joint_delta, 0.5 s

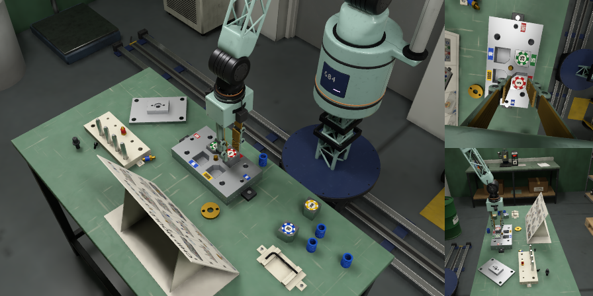R joints -3 40 114 1 26 92, 728 33 99, 0 1 -100, -100 0 0, 45. Torso joints 167. Base. Camera 1390 741 1198, -44 -50 -75, -74 67 -1

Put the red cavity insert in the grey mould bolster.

R498509504491483510490 B500500500
